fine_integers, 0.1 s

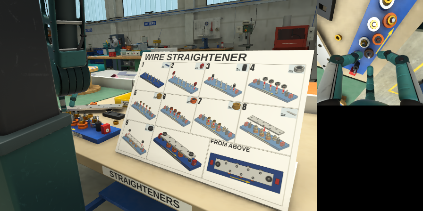R 262 266 84, 0 0 -100, -97 25 0, 42, tips 0 -29 152, 25 15 153, -26 15 153. Base. Camera -302 -371 295, 87 40 -28, 40 -92 -5
26189,26629,8355,19252,-24805,-51,4222,0,-2897,15229,2550,1472,15273,-2582,1491,15302,0,0,0

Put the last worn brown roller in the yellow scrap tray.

26356,27335,5045,19272,-24823,-96,4278,0,-2997,15229,2557,1487,15268,-2634,1532,15300,-2,0,5
